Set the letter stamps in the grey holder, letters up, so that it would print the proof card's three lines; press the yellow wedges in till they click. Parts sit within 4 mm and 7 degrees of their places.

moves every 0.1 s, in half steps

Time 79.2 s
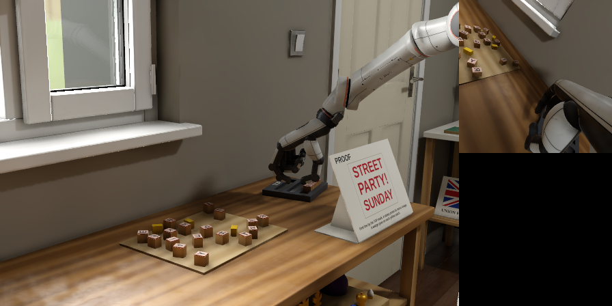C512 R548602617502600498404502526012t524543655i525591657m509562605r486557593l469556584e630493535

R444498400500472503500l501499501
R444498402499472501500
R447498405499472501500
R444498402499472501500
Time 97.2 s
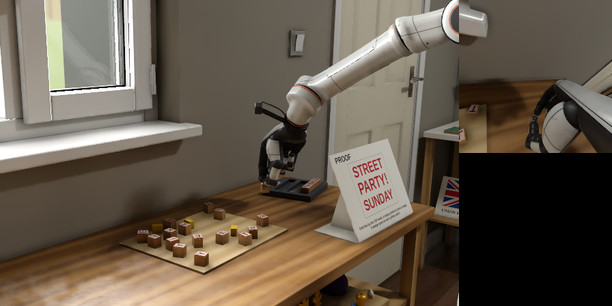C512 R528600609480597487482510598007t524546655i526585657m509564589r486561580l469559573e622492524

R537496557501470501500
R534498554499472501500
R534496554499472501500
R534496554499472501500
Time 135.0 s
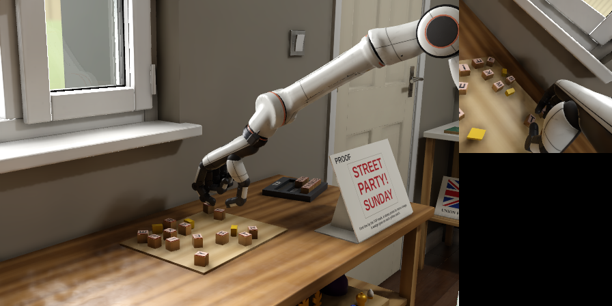C512 R497607581500600501408500540012t524543655i524591657m509562605r486557594l470555585e609498524

hold
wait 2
R501500501
R503500503
hold
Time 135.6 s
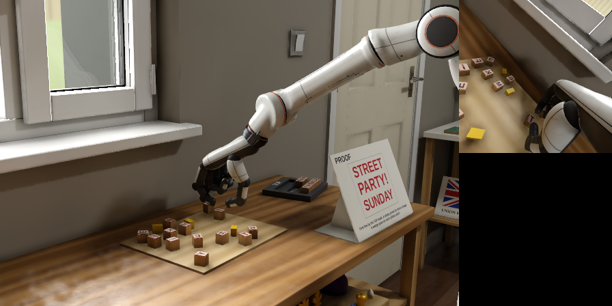C512 R497607581500600500408500540012t524543655i524591657m509562605r486557594l470555585e609498524

hold
hold
R497506497
R494514494497502500500
R497516494
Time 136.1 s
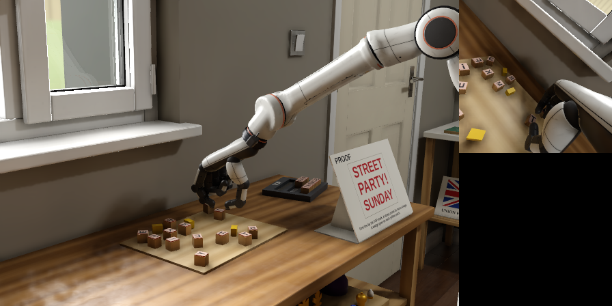C512 R496609581500600499409500540012t524543655i524591657m509562605r486557594l470555585e608498525

R501512499
hold
hold
hold
Rt500503500i500497500
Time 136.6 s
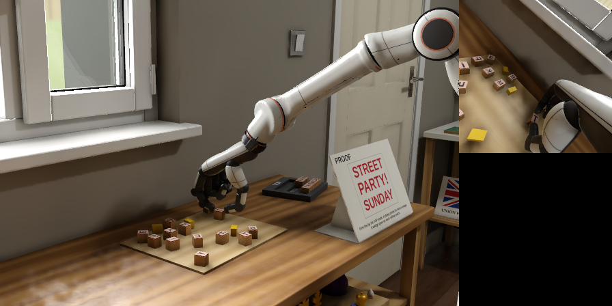C512 R496611581500600499409500541012t524543655i524591657m509562605r486557594l470555585e608499525

Rt500505500i501494500
hold
Rt500503500i501494499
Rt500499499i500498498
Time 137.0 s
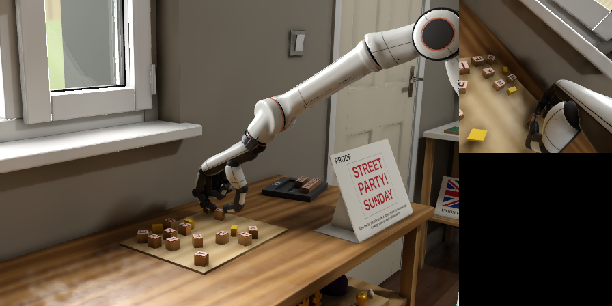C512 R496611581500600499409500541006t524547655i525586657m509562605r486557594l470555585e608499525

Rt501504497i501494496m500500497r500500497l501501498
Rt502509495i502490495m500500495r500500496l501501496
Rt502511495i502490495r500500496
R500496500t501512495i501489495m500500495r500500496l501501496
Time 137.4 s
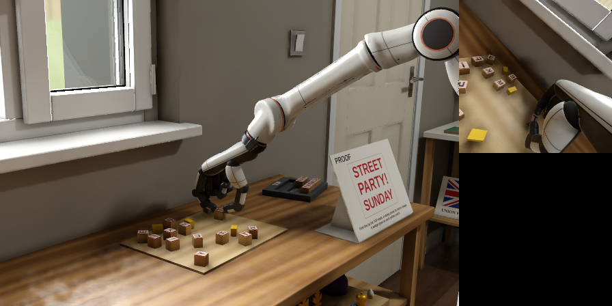C512 R496611581500600499409500541007t525546654i526585656m509562600r486557590l470556581e608499525

R500488500m500500496r500500496l501501497
R503478500m500500496r500501496l501501497
R503464500m500500496r500501496l500501497
R501456501m500500496r500501496l500500497
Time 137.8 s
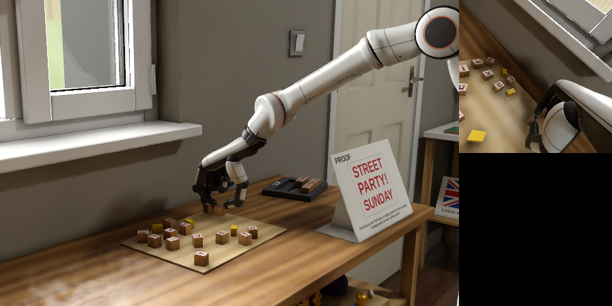C512 R497607581500600499409500541007t525546654i525585656m509562595r486558585l470558577e609498524

R500468500m500500496r499501496l500501497
Rt501513495m500501496r499501496l500501497
hold
Rm500502498r500502498l500501498
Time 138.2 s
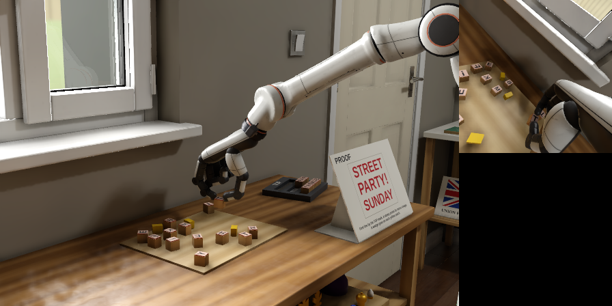C512 R496603581500600499409500541007t525546655i525585656m509563590r486559581l469559573e610497524

R503496503
R510490510
R520486522
R536486540499500499500
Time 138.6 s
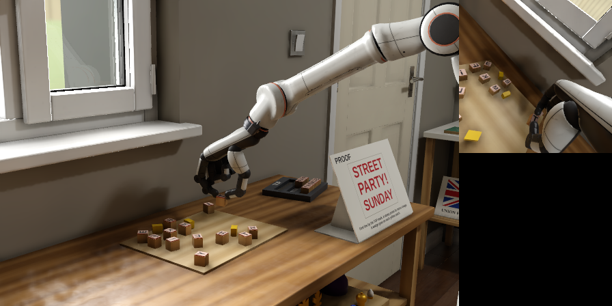C512 R498602582500600499409500541007t525546655i525585656m509564589r486560580l469560572e611496524

R552488558497502497500
R564492575496502496500
R574496587497502494500
R580498593497502494500
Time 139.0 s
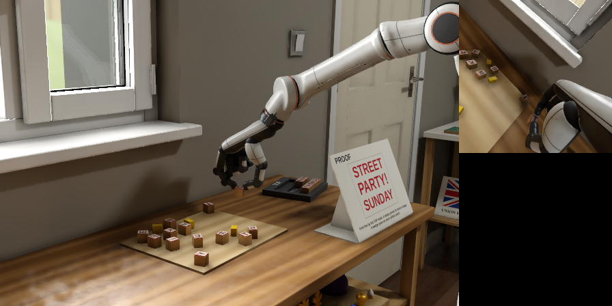C512 R512600599502600497409503542007t525546655i525585656m509564589r486560580l469560572e616496529

R579498591497502494500
R579498591498504493500
R577498590498504493500
R579498591497502494500
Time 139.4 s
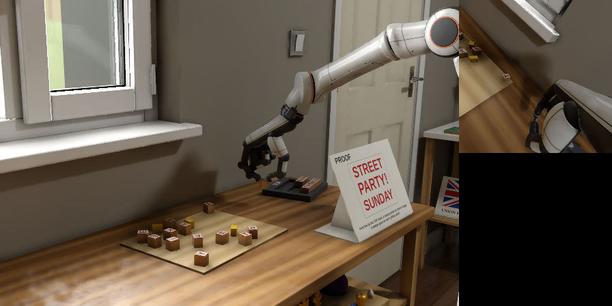C512 R529600618506600495410508543007t525546655i525585656m509564589r486560580l469560572e619498538

R580500593497502494500
R579500591498502493500
R574500587498502493500
R563504573498502496500
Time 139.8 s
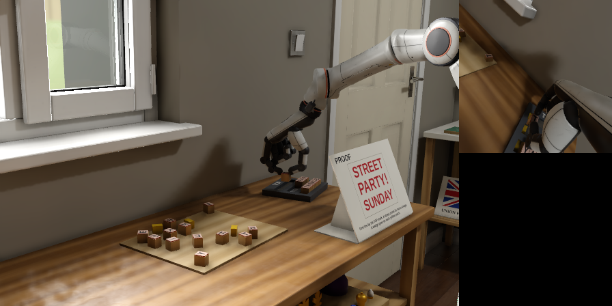C512 R546600639510599492411513544007t525546655i525585656m509564589r486560580l469560572e622504548

R551508557500502497500
R531510532
R516512515
R506508506501500499500
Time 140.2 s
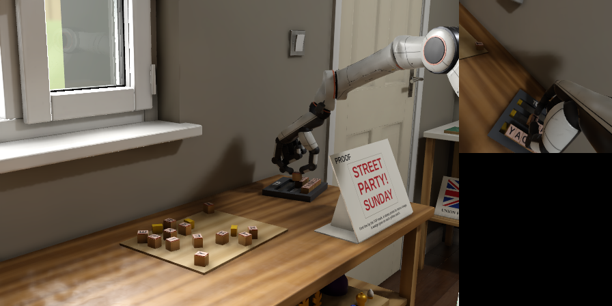C512 R554603647511599491412514545007t525546655i525585656m509564589r486560580l469560572e624508554

Rt501513494i502489496r499501499
hold
hold
hold
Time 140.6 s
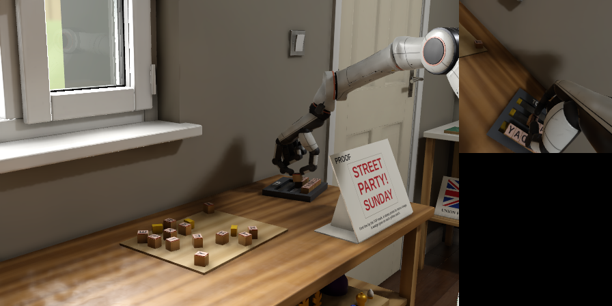C512 R554603648512599492412514545007t524547655i525585658m509564589r485561579l469560572e624508554

hold
R500496497
R498496496
hold
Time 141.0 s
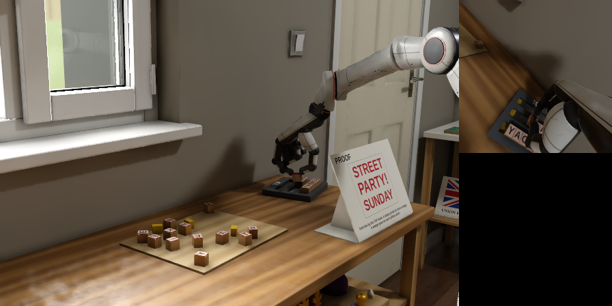C512 R554603647512599492412514545007t524547655i525585658m509564589r485561579l469560572e624508554

hold
hold
R504510498499502501500
R506520497
R506520497
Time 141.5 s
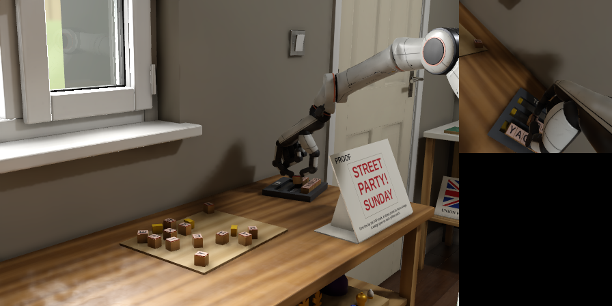C512 R554605647511599491412514545007t524547655i525585658m509564589r485561579l469560572e624508554

R501512499
R497508500
R496506502
R500502500503500508500
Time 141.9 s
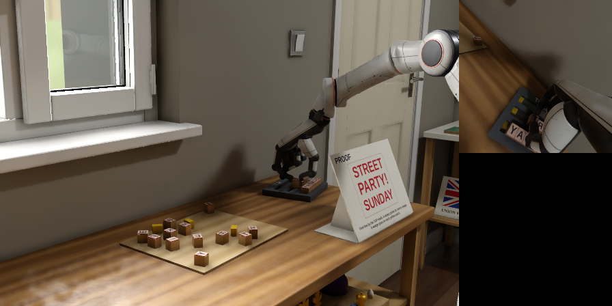C512 R554608648511599491412514545007t524547655i525585658m509564589r485561579l469560572e623509555

R506502497506500514500
R510502498507500515500
R508504500507500513500
R507500501504502507500
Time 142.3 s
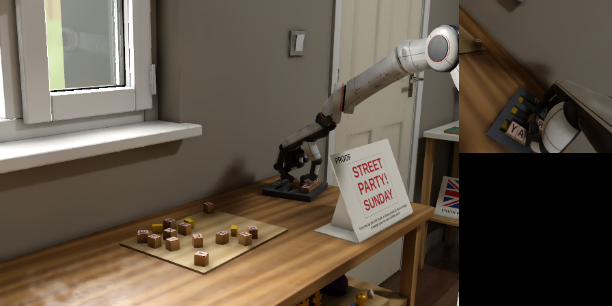C512 R555609648501600496411503546007t524547655i525585658m509564589r485561579l469560572e626506553

R504498498
hold
hold
Rt500506497i501494497
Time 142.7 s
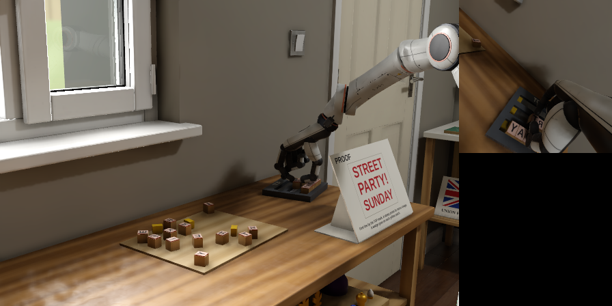C512 R555609648500600496411502546007t524547655i525586658m509564589r485561579l469560572e627506553

Rt501500500i500499500
Rt500499500i500501500
Rt500498500i500502500
Rt500497500i500503500
